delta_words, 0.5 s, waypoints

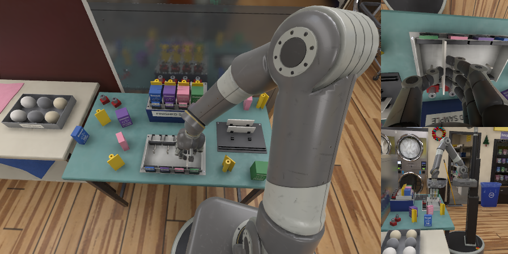R -12 765 382, -12 99 5, -99 -12 6, 0, tips 0 -13 176, 30 9 178, 0 9 178, -30 10 178. Base. Head 15 56. Camera 1704, 0 83 56, 100 0 0

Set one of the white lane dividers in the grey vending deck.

R down 20 away 4 tipnear 3t500514494i500492496m500491496r500494497 B500500500
